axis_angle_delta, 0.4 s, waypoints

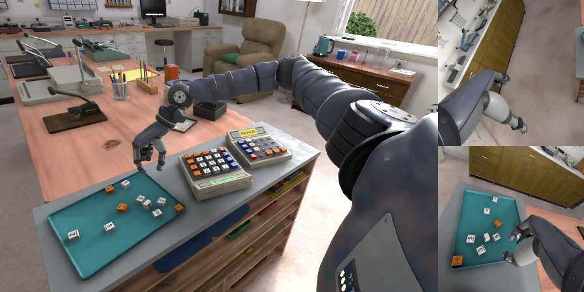R 524 -365 100, -11 16 -98, 88 48 -2, 16, tips 15 25 124, 15 68 126, 6 44 74, -10 40 66, -21 39 60. L 503 197 294, 0 0 -100, -100 0 0, 96, tips 15 12 123, 21 -106 124, 4 -106 125, -13 -107 122, -28 -104 102. Base. Camera 255 123 534, 13 -83 -55, -98 -19 6

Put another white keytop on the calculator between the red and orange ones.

right position: 0.5 3.1 -1.2; rotation: 0.25 0.23 0.94 25.2; gripper: 1.5; index: 0.0 0.0 0.0; middle: 0.0 0.0 0.0; ring: 0.0 0.0 0.0; little: 0.0 0.0 0.0
left position: 0.0 0.0 0.0
base: 0.0 0.0 0.0
